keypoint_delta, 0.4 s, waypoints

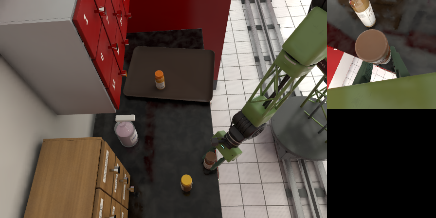R 98 1004 317, -58 73 -36, -53 0 85, 42. Camera 1030, -7 86 50, 100 8 0

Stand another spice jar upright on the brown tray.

R500464500496500507505500494
